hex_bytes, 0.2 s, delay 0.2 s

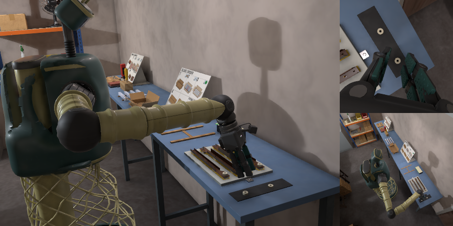R 223 526 1042, 32 94 -14, -43 1 -90, 33. Base. Camera 619, -2 28 96, 100 7 0

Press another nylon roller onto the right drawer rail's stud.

7E8805855800800800B53800800800
